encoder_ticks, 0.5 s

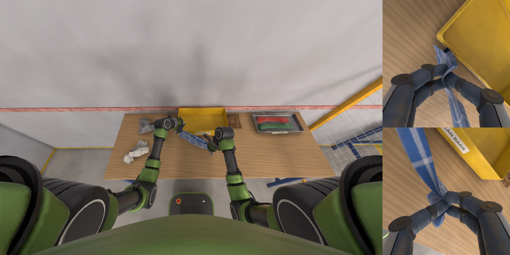R joints -9 -6 113 22 -110 55, 455 -146 185, 39 -11 -91, 66 -65 37, 0, tips 0 -6 142, 12 7 144, -12 7 144. L joints -9 5 97 34 -59 130, 579 78 186, 21 -12 -97, 62 -76 22, 0, tips 0 5 141, 12 -6 144, -12 -5 144. Torso joints 837. Base. Head 0 58. Camera 102 0 978, 53 0 -85, 0 -100 0
1942,1979,3334,2294,801,2671,0,0,-6,142,12,7,144,-12,7,144,1946,2100,3148,2434,1375,3532,0,0,5,141,12,-6,144,-12,-5,144,837,0,0,2048,2048,2709

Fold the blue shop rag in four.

1983,2041,3263,2216,807,2437,0,0,15,128,12,-10,135,-12,-10,135,1903,2032,3205,2295,1533,3699,0,0,-16,128,12,10,135,-12,12,135,837,0,0,2048,2047,2709
